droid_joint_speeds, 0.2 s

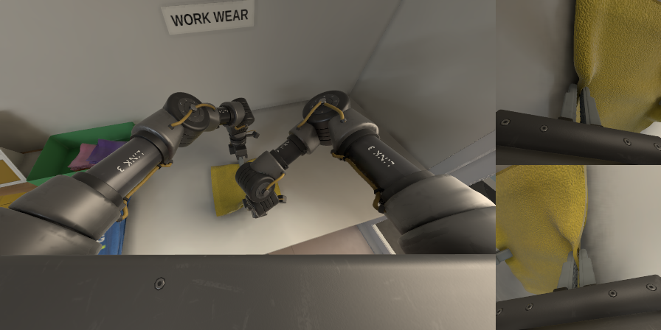R joints 82 -6 -122 118 -72 -42 109, 375 -18 31, 35 11 -93, -89 -26 -36, 5. L joints 82 -13 -134 40 -59 41 -104, 563 30 21, -26 -7 -96, -93 -24 27, 7. Torso joints 764. Base. Head 0 56. Camera 122 0 667, 56 0 -83, 0 -100 0

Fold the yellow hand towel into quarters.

[0.20, -0.13, -0.06, 0.09, -0.01, 0.16, 0.30, 1.00, 0.11, 0.00, 0.00, 0.04, -0.08, 0.13, -0.04, 0.94, 0.005, 0.000, 0.000, 0.00, 0.00, 0.00]
